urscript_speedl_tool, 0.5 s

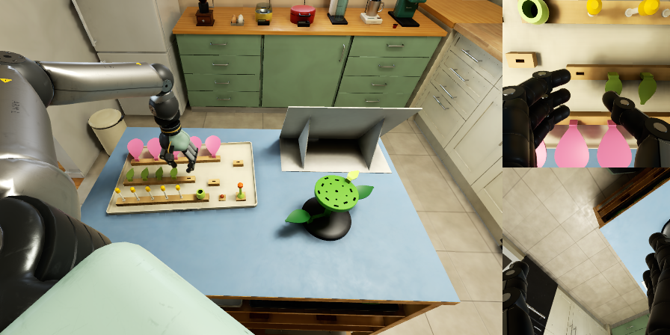R 540 235 54, 0 100 0, -83 0 55, 126, tips 0 -75 145, 23 74 147, 0 74 147, -23 74 147. L -238 621 577, 0 100 -1, -100 0 1, 35, tips 0 27 145, 23 -25 146, 0 -25 146, -23 -25 146. Base. Head 34 48. Camera 717, 0 74 67, 100 0 0

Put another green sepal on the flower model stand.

speedl(in_tool([0.000, 0.001, 0.000, 0.00, 0.00, 0.00]), a=5) # right
rq_move(0) # right
set_thumb([0.000, 0.000, 0.000]) # right
set_index([0.000, 0.000, 0.000]) # right
set_middle([0.000, 0.000, 0.000]) # right
set_ring([0.000, 0.000, 0.000]) # right
speedl(in_tool([-0.018, 0.080, 0.034, 0.00, 0.00, -0.13]), a=5) # left
rq_move(184) # left
set_thumb([0.000, 0.000, 0.000]) # left
set_index([0.000, 0.000, 0.000]) # left
set_middle([0.000, 0.000, 0.000]) # left
set_ring([0.000, 0.000, 0.000]) # left
set_base([0.000, 0.000, 0.000])
set_head([0.00, 0.00])
